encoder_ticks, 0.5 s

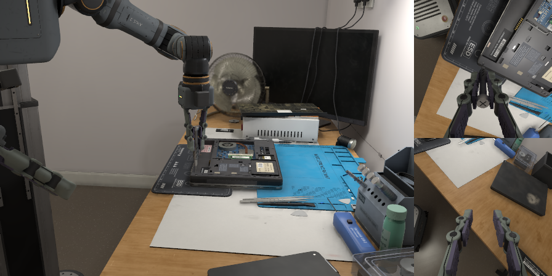R joints 32 1 84 47 -98 -82, 598 -58 203, 17 71 -68, 97 0 25, 36. L joints -12 64 121 62 -93 -166, 372 355 123, 0 -1 -100, 25 97 -1, 13. Torso joints 712. Camera 1118 -200 427, -75 59 -30, 62 78 0
2411,2057,3002,2580,933,1113,36,1915,2776,3430,2755,993,157,13,712

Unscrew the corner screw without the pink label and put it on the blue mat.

2411,2057,3002,2580,933,1113,36,1912,2750,3426,2727,986,224,0,712
